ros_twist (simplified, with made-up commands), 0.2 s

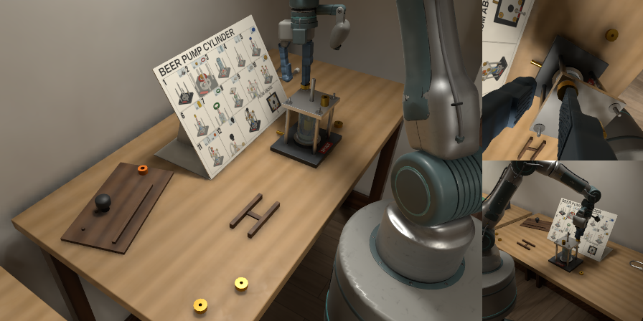R 476 -242 175, -17 11 -98, -93 -33 13, 31. Base. Camera -65 610 695, 52 -58 -62, -75 -66 0

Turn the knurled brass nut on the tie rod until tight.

twist: {linear: {x: -0.043, y: 0.012, z: 0.001}, angular: {x: 0.00, y: 0.00, z: 0.00}}
gripper: {position: 0.031}
cmd_vel: {linear: {x: 0.000, y: 0.000}, angular: {z: 0.00}}
